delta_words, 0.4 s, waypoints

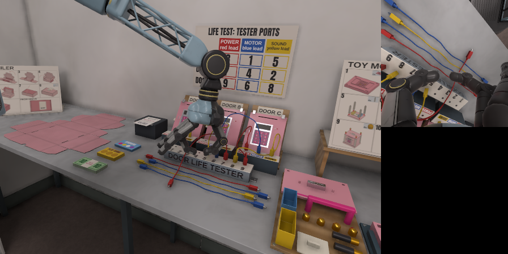R 45 313 621, -8 99 -11, -98 -10 -16, 20, tips 0 -23 158, 30 124 157, 0 21 160, -30 125 157. Base. Camera 402, 2 34 94, 100 -5 0

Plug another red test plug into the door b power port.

R left 54 down 33 near 20 tipnear 23 cw 10 close 1t500500500i500500500m500500500r500500500 B500500500
